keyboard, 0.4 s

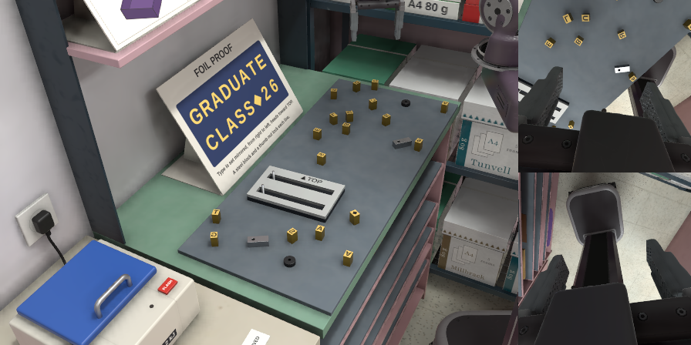R 744 630 1218, 0 100 0, 100 0 -5, 94. L 242 638 1349, 0 100 0, 100 0 -5, 94. Base. Camera 1783, -4 61 79, 100 7 0

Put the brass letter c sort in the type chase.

B 6 8 -3.8
